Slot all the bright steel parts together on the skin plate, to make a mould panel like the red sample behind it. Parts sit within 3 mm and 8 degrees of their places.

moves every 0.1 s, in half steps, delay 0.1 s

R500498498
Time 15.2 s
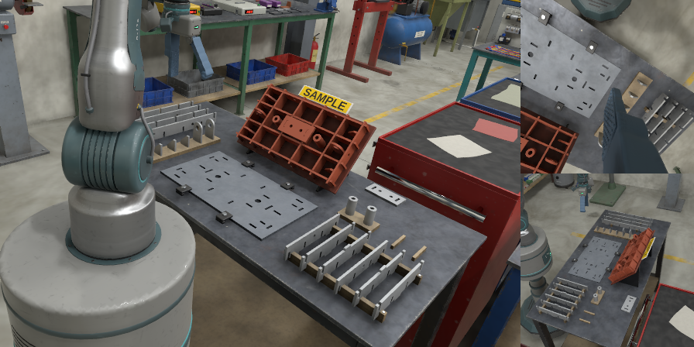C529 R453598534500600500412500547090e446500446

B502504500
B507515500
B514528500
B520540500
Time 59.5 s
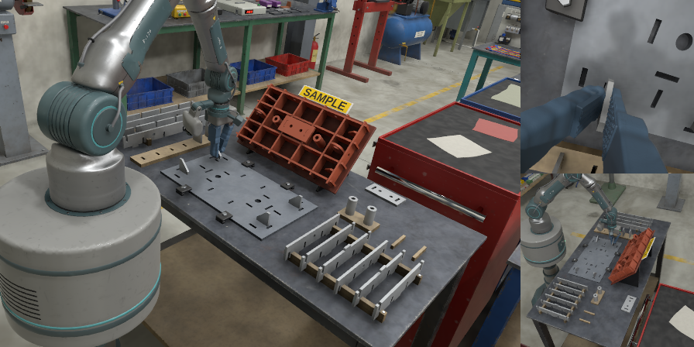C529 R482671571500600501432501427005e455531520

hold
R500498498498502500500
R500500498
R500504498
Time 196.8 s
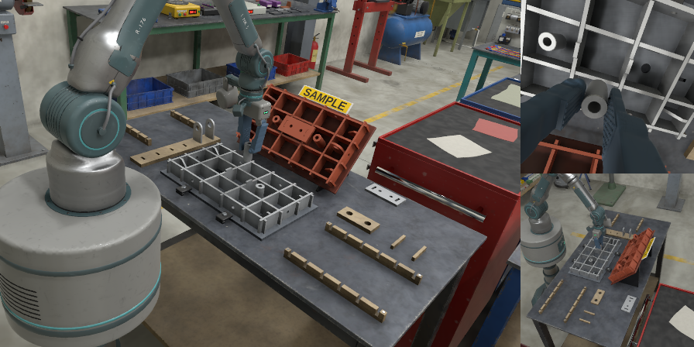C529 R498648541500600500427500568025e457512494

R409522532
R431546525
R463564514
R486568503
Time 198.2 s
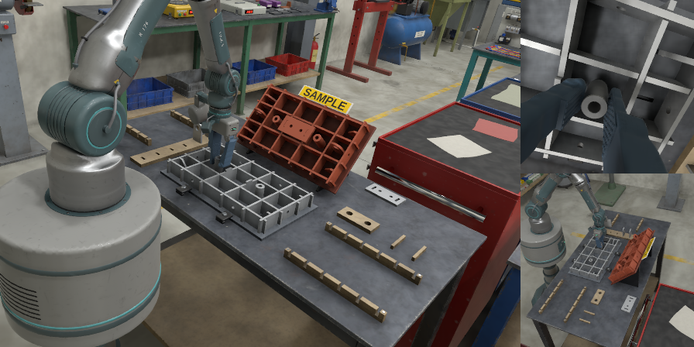C529 R484666547500600500427500568025e457520507

R500502498
R500502498
R498504498
R498506498
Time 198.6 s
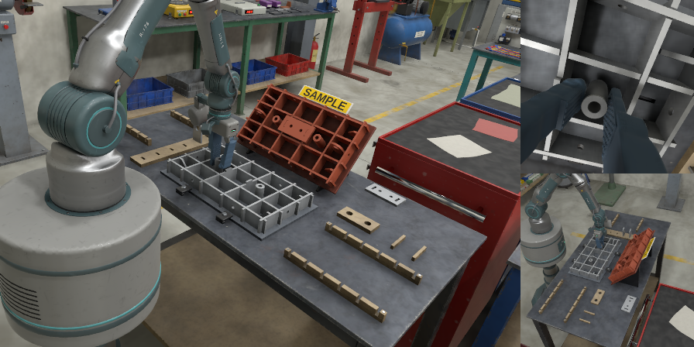C529 R484667547500600500427500568025e457521508

R498508498
R500508500
R500508500
hold
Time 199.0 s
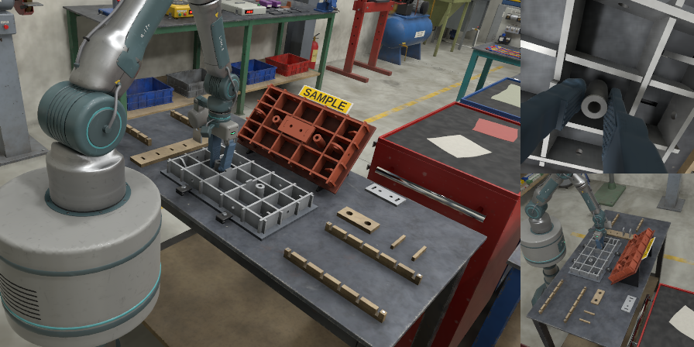C529 R484670547500600500427500568025e458522509

hold
R498502498502500500510
R498502498502500500507
hold
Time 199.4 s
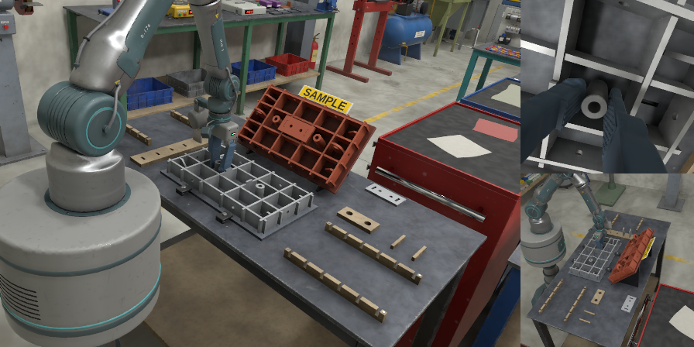C529 R484670547500600501427500568025e458522509

hold
hold
hold
hold
hold
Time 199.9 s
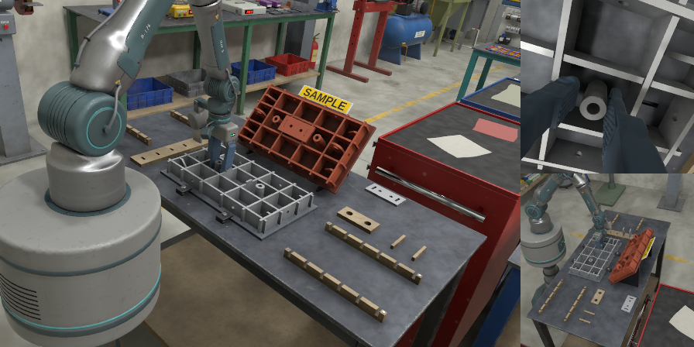C529 R484670547500600501427500568032e458522509

R498490500
R496480502
R496458502
R498436500
R496412504500496500500
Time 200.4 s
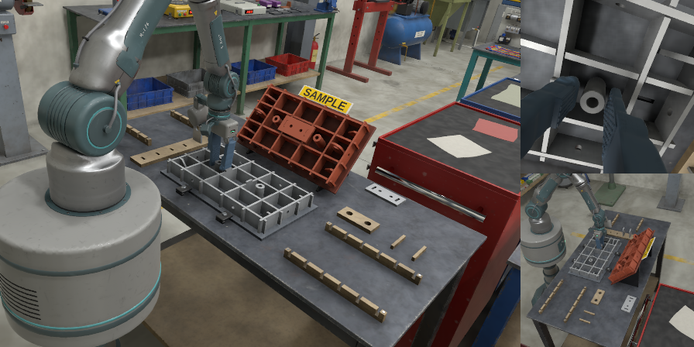C529 R483664548500600501427500568032e455518504

R493400512498486500497
R484412535498468500500
R476436553498452500497
R471464565498444500500
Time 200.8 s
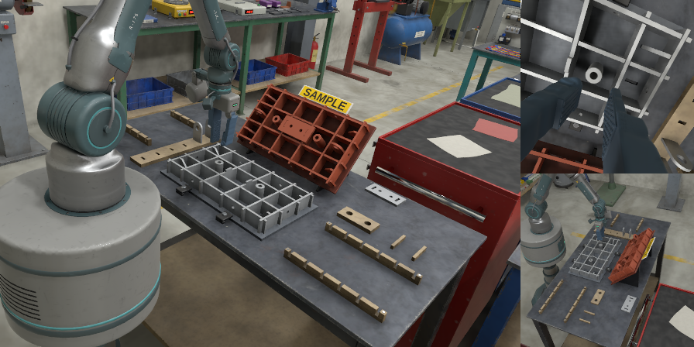C529 R481646552501600501417500556028e447511498

R471482567500440500500
R471494565500440500500
R471496565500440500496
R471498565500440502500
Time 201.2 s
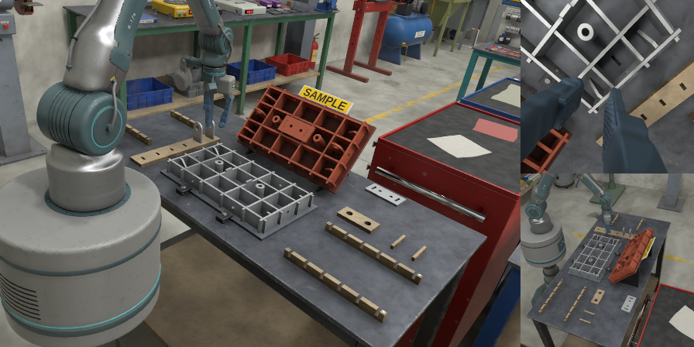C529 R475643567501600500401501515024e445514505

R471498565500440502500
R471498565502442500500
R471498565502442500495
R471500565500442500500
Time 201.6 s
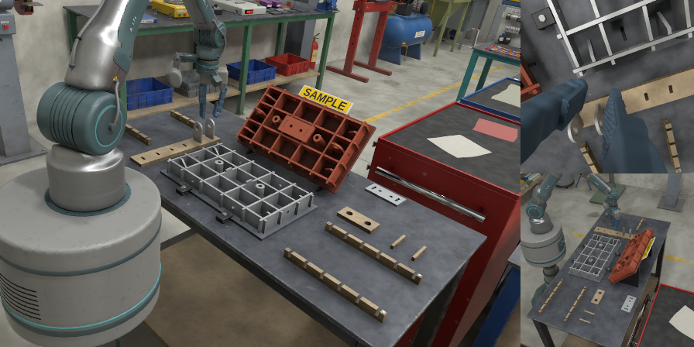C529 R469643581501600500404501471020e443519513

R471504563500442500500
R473522561502444500500
R476542553502450500500
R485554533502468500500
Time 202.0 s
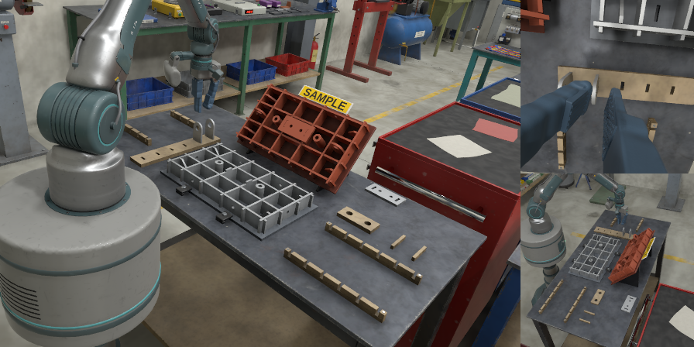C529 R463646595501600500425500434019e441527523

R493552514502486502500
R498530502502496502500
hold
hold
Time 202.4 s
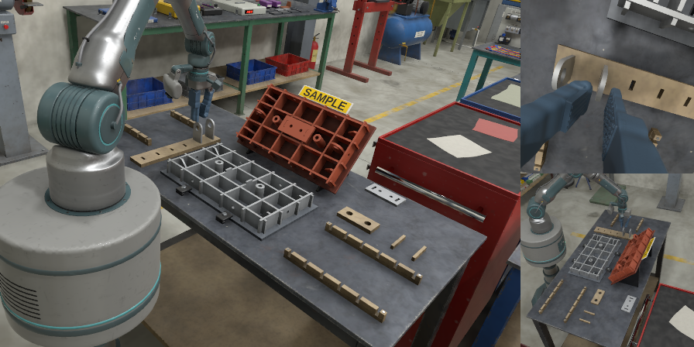C529 R462655599500600500432500426019e441532526

hold
hold
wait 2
R502498496
hold
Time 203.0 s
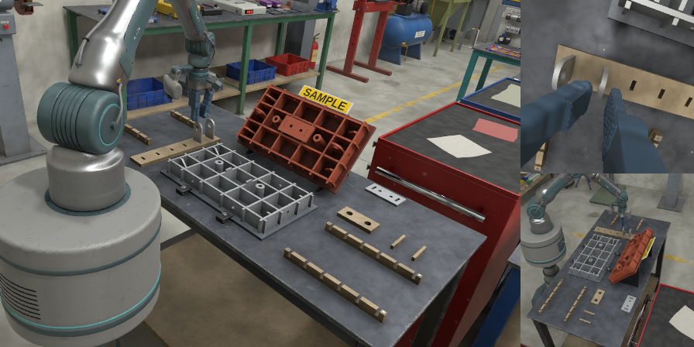C529 R462655599500600501432500427019e442531526

hold
hold
R504508498
R506520500498500498500
R506534500
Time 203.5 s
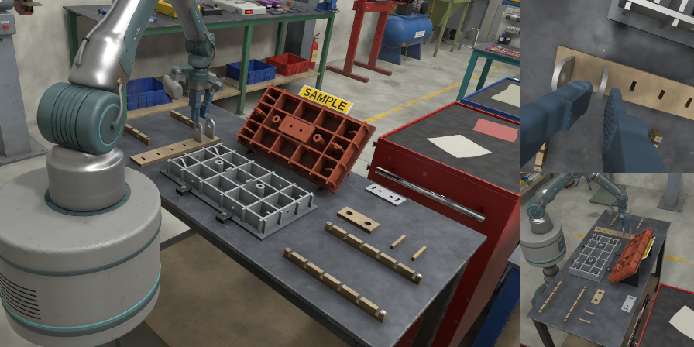C529 R462656598500600500432500427019e442533528

R502540500500500500500
R502538498
R502528498
R500514498
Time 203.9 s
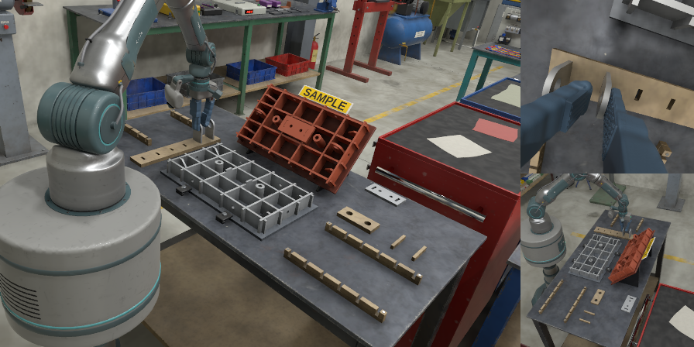C529 R463665599500600500432500427019e443537531

R500504498
hold
R500496498500500500481
hold
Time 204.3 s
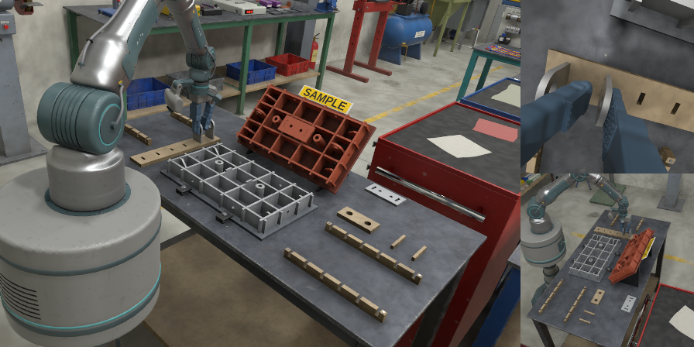C529 R463666599500600500432500427019e443538531

hold
hold
R500498496
hold
hold
